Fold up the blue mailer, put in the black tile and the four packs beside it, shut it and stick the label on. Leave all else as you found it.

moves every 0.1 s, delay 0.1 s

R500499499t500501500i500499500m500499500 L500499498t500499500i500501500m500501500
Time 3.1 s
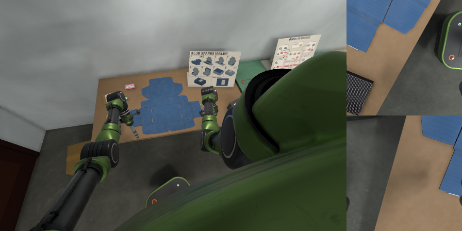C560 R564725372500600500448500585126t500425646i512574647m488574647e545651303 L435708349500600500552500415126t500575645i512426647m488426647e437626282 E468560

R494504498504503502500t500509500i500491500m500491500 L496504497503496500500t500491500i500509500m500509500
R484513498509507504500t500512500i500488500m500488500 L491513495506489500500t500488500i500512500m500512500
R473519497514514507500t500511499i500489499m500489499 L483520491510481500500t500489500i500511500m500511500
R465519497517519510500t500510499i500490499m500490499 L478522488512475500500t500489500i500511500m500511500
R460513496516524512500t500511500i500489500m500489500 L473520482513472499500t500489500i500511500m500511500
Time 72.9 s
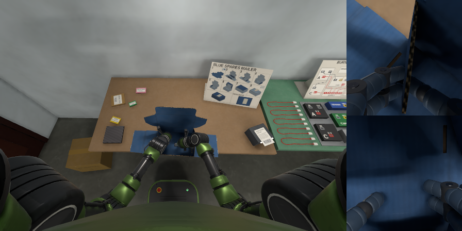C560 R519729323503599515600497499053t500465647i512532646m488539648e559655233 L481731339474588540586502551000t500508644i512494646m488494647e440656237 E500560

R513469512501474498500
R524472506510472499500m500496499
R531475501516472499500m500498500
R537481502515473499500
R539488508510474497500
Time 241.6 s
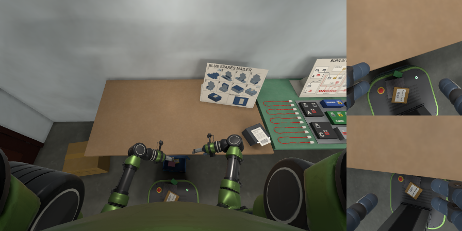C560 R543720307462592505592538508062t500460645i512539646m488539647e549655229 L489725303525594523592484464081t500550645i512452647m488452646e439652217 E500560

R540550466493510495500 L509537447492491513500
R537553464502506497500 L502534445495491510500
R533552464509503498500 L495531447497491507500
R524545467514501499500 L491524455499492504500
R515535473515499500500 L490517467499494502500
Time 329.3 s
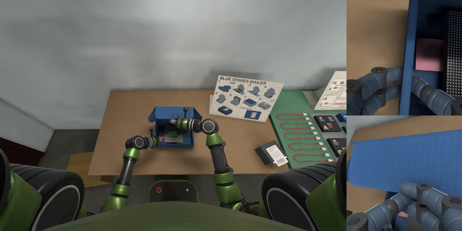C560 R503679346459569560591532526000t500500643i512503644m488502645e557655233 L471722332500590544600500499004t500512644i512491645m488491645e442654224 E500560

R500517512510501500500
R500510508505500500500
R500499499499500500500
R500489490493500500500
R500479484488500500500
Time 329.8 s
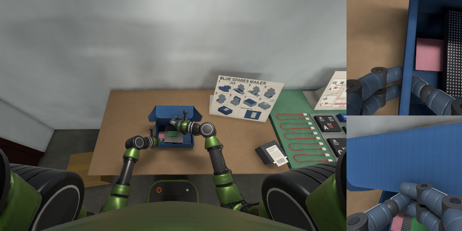C560 R503684349459563566591529528000t500500643i512503644m488502645e558655232 L471722332500590544600500499004t500512644i512491645m488491645e442654224 E500560

R499473481485500500500
R499469481484500500500
R499467482484500500500
R500467484486500500500
R500470487489500500500
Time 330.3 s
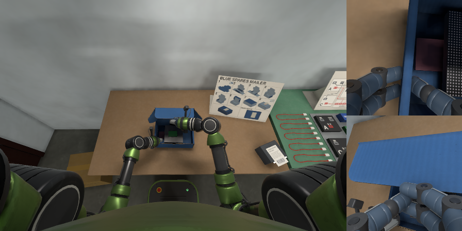C560 R503672340459576551591535521000t500500643i512503644m488502645e558655233 L471722332500590544600500499004t500512644i512491645m488491645e442654224 E500560

R500479491492500500500
R499489495
hold
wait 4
R500500501
R499500501
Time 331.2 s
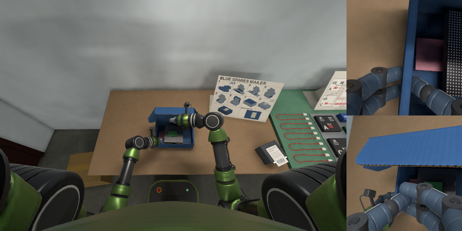C560 R503665337459580544591537517000t500500643i512503644m488502645e557656236 L471722332500590544600500499004t500512644i512491645m488491645e442654224 E500560

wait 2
R500500500
hold
Lt500483492m500515493
Rt500508495i500495498m500493496 L499503499t500491496i500508496m500507497
Rt500476507i500523507m500524506 L499501499t500501500i500500501m500500501
Rt500445506i500555505m500549505 L500500499t500501500i500498500m500498500
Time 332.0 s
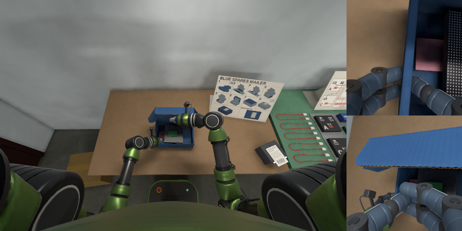C560 R503665337459580544591537517000t500500643i512504645m488503646e557656236 L471722332500590544600500499004t500512644i512491645m488491645e442654224 E500560

Rt500439503i500558502m500555503 Lt500502500i500497500m500497500
R502500499498501502500t500455497i500541496m500540498 L500492498t500503500i500496500m500496500
R507501499495503504500t500476495i500521495m500526495 L500481496t500505500i500494500m500494500
R512503499492504505500m500514496 L498470498500500499500t500509501i500490501m500490501
R515504499491504505500 L495466502498501498500t500517501i500482501m500482501
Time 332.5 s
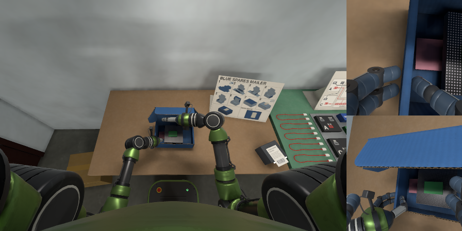C560 R504665337458580542591540515110t500435647i512564648m488561649e557656236 L471719331500590544600500499013t500517645i512487646m488486646e442653222 E500560

R518504501489503506500 L492464508497502495500t500523501i500476501m500476501
R521504505488502506500 L491462513496503492500t500526500i500473500m500473500
R525504508488500506500 L490459515495504489500t500527500i500472500m500472500
R528503510489498505500 L491455516495505487500t500527500i500472500m500474500
R530502511491495504500 L492453514495505486500t500518500i500481500m500478499
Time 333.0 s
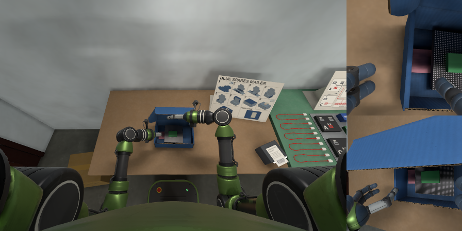C560 R512667338452582530587549504120t500431646i512568647m488568647e556656240 L468703335510591540600491496078t500549646i512454647m488454647e445654227 E500560

R532500513494493502500 L493452511495506486500t500512499i500487499
R532500515496493501500 L495451509495506487500
R531500517499494501500 L496450509496507486500
R528501519 L499455514496506486500
R526502520502498501500 L501463521496504485500i500499500
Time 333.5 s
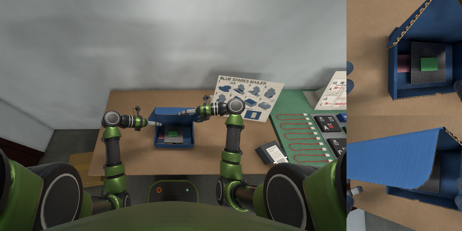C560 R526668344446582518584554507120t500431646i512568647m488568647e557656253 L466682340532589531595469489120t500569645i512433647m488432647e446656241 E500560

R522503520502501501500 L503474528495502485500
R516505517503503502500 L504483531496499485500
R510506515503506501500 L504492530497498487500
R506507512503507501500 L504499526497496490500
R504505508502506501500 L503502518
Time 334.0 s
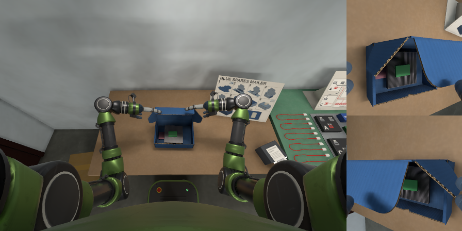C560 R535670352444580522583556508120t500431646i512568647m488568647e560655260 L467670351552582524585448489121t500570645i512432647m488432647e442655258 E500560

R502503504
R501501501501502500500
hold
hold
hold
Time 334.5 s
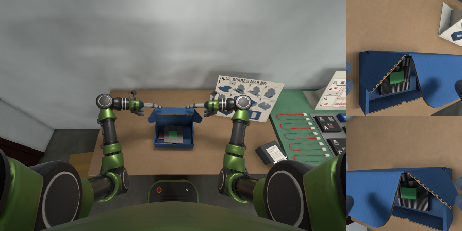C560 R536671355445579527583556504120t500431646i512568647m488568647e560655259 L468671356556580524583444493121t500570645i512432647m488432647e441655262 E500560

hold
hold
R500499498
hold
hold
R500499498
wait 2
R496505500504495500500t500501500 L505505500504505499500t500499500i500501500m500501500
R492512501509490500500t500506502i500496501m500496501 L509511502509510499500t500494501i500504501m500505501
R489517502513486501500t500503500i500497500m500497500 L512516503512514499500t500497500i500503500m500503500
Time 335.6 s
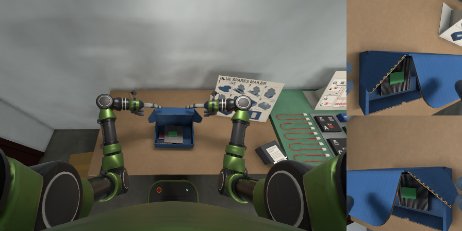C560 R536671355445579527583556506120t500431646i512568647m488568647e559655259 L469671356556579524583444491120t500569645i512432647m488432647e441655262 E500560

R489518502513485500500t500508500i500492500m500492500 L512517502513514500500t500496501i500503501m500503501
R491516497510490497500t500501500i500499500m500499500 L511516496510510502500t500489502i500509502m500509502
R492514490505497494500t500509501i500494501m500494501 L509515490506504505500t500494500i500506500m500506500
R493512484499504494500t500518502i500487502m500487502 L508512484500497506500t500491499i500509499m500509499
R492509481495508496500t500520501i500485501m500485501 L507510481496492504500t500493499i500507499m500507499
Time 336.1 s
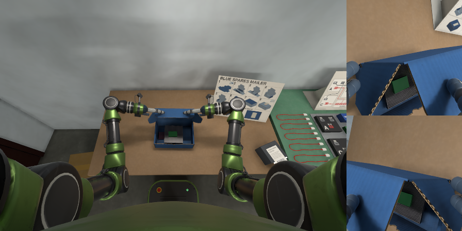C560 R531679354442576529581551528107t500438646i512562647m488562647e559655259 L474679356559576527580449469101t500559647i512440648m488441648e442655261 E500560

R492508482492509503500t500520500i500485501m500485501 L507508481492491498500t500491499i500509499m500509499
R492508483491508510500t500510500i500494500m500493500 L508507483490492491500t500490500i500511500m500511500
R493508484491506516500t500508498i500494498m500492498 L508507485490494485500t500489500i500511500m500498500
R494509484492504518500t500503498i500497498 L507508484492496482500t500499500i500501500m500501500
R495510482495501516500t500501498m500494498 L505509482496499484500t500499500i500499500m500503500
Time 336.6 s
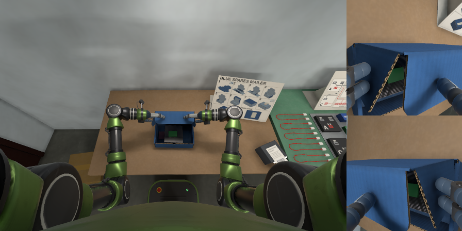C560 R528682348440575528580559514071t500457647i512544648m488547648e557656251 L477683349561576525580442483076t500546646i512454647m488451647e444656253 E500560

R496511481500497512500t500504499i500494499m500493499 L503511480500503488500t500496500i500503500m500510500
R497513480504494507500t500505500 L501512480503506493500
R498514481506492503500t500505500i500493500m500495500 L500513481506507496500
R498515482507492500500t500506500i500493500m500497500 L500515482507508500500t500495499i500506499m500505499
R499514484507492498500m500497500 L500515484507508502500t500495499i500506499
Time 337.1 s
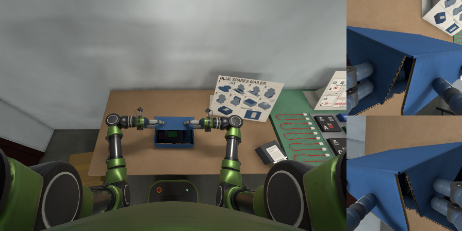C560 R526687340428564525569571517063t500460645i512541646m488538646e556656246 L478687341573564522568429481068t500542646i512456647m488457647e444656249 E500560

R499510489505494498500t500506500i500493500m500497500 L500510489505506502500t500495500i500506500m500505500
Rm500497500 Lt500495500i500507500m500505500
Ri500493500 Lt500495499
Rt500503500i500495500m500499500 Lt500495499i500507500m500504500
Rt500501500m500501500 Lt500495500i500507500m500503500
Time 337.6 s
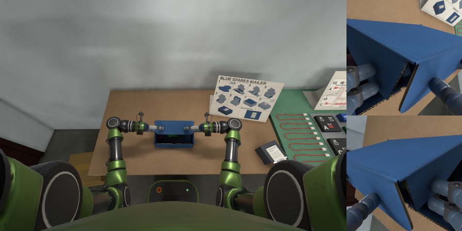C560 R526691336427564524569568527056t500463645i512539647m488535646e555656245 L478691337574564521567432471059t500537645i512459646m488463646e445656247 E500560

Ri500497500 Li500507500m500503500
Rt500499500m500502500 Lt500498500i500506500
R499500499 Li500505500m500501500
Lt500499500i500504500m500499500
R499502498501499500500i500498500m500501500 L500502498501501501500t500499500i500503500m500499500
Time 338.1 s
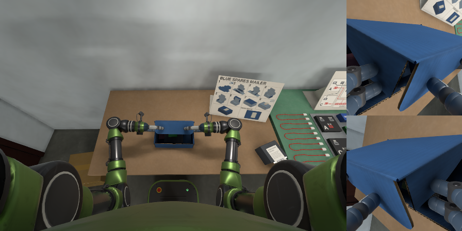C560 R526691336427564524569568527057t500463645i512539647m488536646e556656245 L478691337574564521567432471054t500535645i512462647m488467646e445656247 E500560

R500509493504495498500t500499500i500499500m500502500 L500509493505505502500t500499500i500501500
R500516487508492495500t500497500i500501500m500503500 L500516487509508505500t500501500i500499500
R500522484511490492500t500496500i500502500m500504500 L500522483512510508500t500502500i500497500m500498500
R499524484514490490500i500501500 L501525483513510510500t500503500i500496500m500496500
R499525485515491489500t500498500 L501527484514509511500t500503500i500496500m500496500
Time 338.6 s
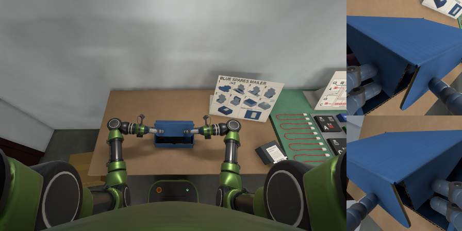C560 R526696332429566524570562537063t500460645i512541647m488539646e555656244 L478695334572566521568438460058t500538645i512460647m488466646e445656246 E500560

R499526486515493488500t500499500 L501527486515507512500
R499525488514494487500 L500526488515506513500
R500522491512495488500 L500522491513505512500
R500514495508497492500 L500514495508503508500
hold
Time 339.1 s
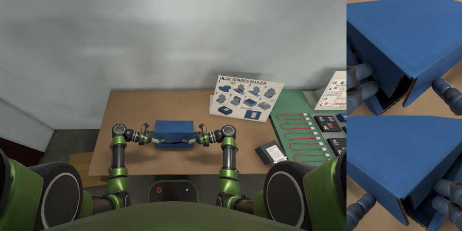C560 R526707327439573532574538556066t500457645i512542647m488540646e554656237 L478707328563572529571462441066t500541645i512455647m488462646e446656240 E500560

Ri500498500 Lt500499500
Rt500501500 L500500500500500501500
Lm500499500
Ri500497500 Lt500498500
R499500499501500500500t500499500i500501500m500505500 Li500502500
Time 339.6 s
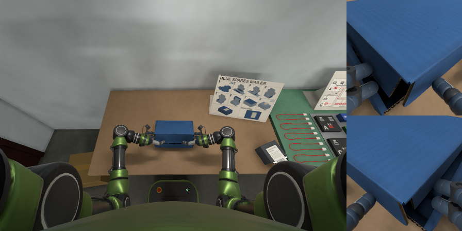C560 R526709327441573533574534558066t500457645i512542646m488540646e554656236 L478709328560574531572467439066t500542645i512455647m488462646e446656239 E500560

R498499497504504502500t500498500m500505500
R497498496509508503500t500495500i500504500m500509500
R496497495512512505500t500495500i500504500m500510501
R495497494511513504500t500496500i500504500m500510500 Lt500497500i500502501
R492498495506516502500t500492500i500508500m500514500
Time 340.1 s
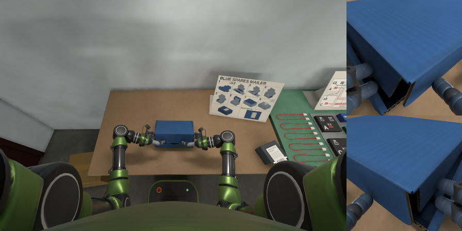C560 R525708326442569544578531554076t500453645i512547646m488545646e552655230 L478709328560574530572467439066t500542645i512456646m488462646e446656238 E500560

R490499497499517499500t500495500i500505500m500509499
R489502500495517498500t500492500i500509500m500509500 Li500503500
R491504501494515499500m500507499 Lt500497500
R494504500496510500500i500504500
R497505499t500498500m500504500 L501499499501500499500t500504500i500497500m500493500
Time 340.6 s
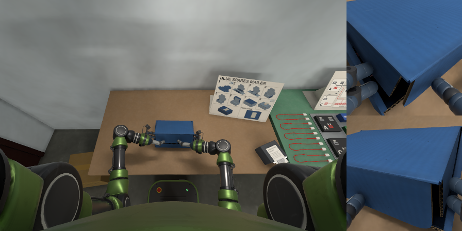C560 R522707327455568558589530534098t500444645i512560646m488558646e552652218 L478709328560574531572467439065t500541645i512456647m488461646e446656239 E500560

Ri500499500m500502500 L501490496505498496500t500509500i500493500m500491500
Rt500499500i500498500 L501481493508495493500t500506500i500496500m500493500
Ri500497500 L501475492510493490500t500511500i500489499m500489500
Rt500504501i500497501m500497501 L501476495508492488500t500506500i500493499m500494500
Rt500508501i500495501m500494501 L500482501500493485500t500512500i500487499m500488500
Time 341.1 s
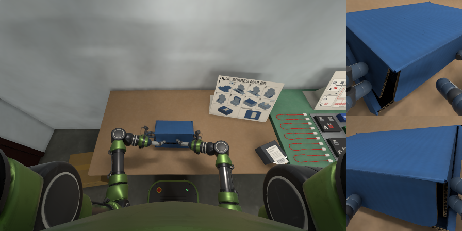C560 R521707327458569559591529531101t500441645i512560646m488559646e553652217 L478703327563567539573466440080t500548645i512449647m488452646e448655233 E500560

L498489507492494482500t500505500i500497500m500495500
Ri500495501 L497494512487495481500t500510500i500493500m500490500
Rt500506501i500495501m500495501 L497497513486494481500t500505500i500498500m500495500
Rt500504500i500496500 L500499513486492486500t500507500i500496500m500493500
Rt500503500i500497500m500496501 L502502512485490491500
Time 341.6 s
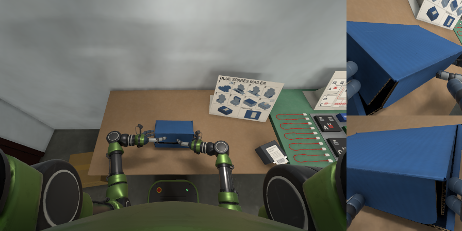C560 R521708327458569559591529531095t500445646i512558647m488557646e553652217 L478698329575553540567443452106t500561646i512437646m488439647e448656236 E500560

Rt500501500i500498500m500497501 L504506512484487498500t500503500
Ri500499500 L505509512483485503500i500501500m500499500
Rm500498500 L506510512483484506500i500501500m500501500
Rt500501500 L506510513483484507500t500499500m500501500
Ri500499500 L506509512485485506500
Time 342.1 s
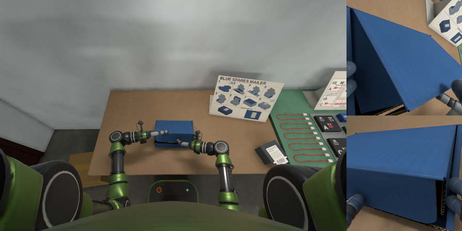C560 R521708327458569559591529530096t500445646i512558646m488557646e553652217 L479701335569561540571432482112t500565646i512436646m488436647e448656235 E500560

L505508510487487505500
Rt500501500 L503506506492492503500m500499500
Rt500500501 Lm500498500
Rm500498501 L502505500499499499500m500497500
hold
